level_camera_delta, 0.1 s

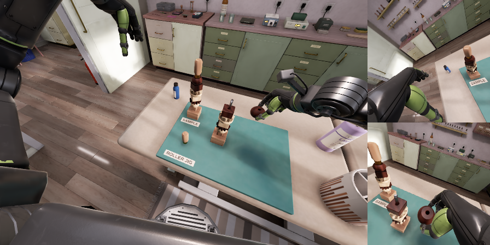R 276 355 341, -34 93 14, 39 0 92, 28, tips 14 17 124, 14 75 125, 7 45 63, -10 43 56, -22 42 51. L -164 173 466, 0 100 0, -16 0 -99, 96, tips 15 12 123, 21 -106 124, 4 -106 125, -13 -107 122, -28 -104 102. Camera 630, 0 77 63, 100 0 0

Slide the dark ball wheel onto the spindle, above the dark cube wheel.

R471469517500500500485t502522495i503477494m500500500r500499500l500500500 L500500500500500500500
